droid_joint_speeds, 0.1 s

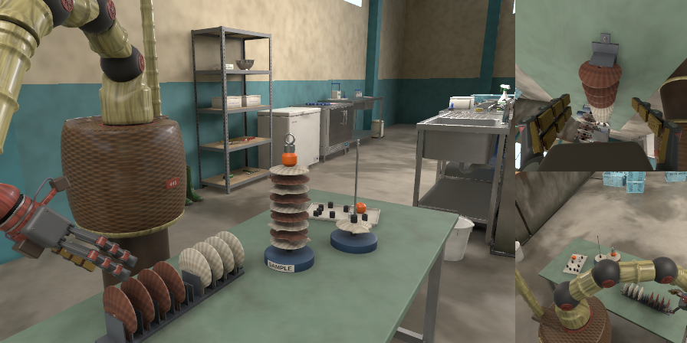R joints 63 56 28 59 34 71 8, 426 -447 149, 28 63 -73, -96 13 -25, 120. Torso joints 374. Base. Camera 986 -879 490, -46 85 -24, 88 47 -2

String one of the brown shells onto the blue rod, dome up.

[-0.06, 0.44, -0.08, -0.33, 0.04, -0.04, 0.01, 0.12, 0.000, 0.000, 0.000, 0.00]
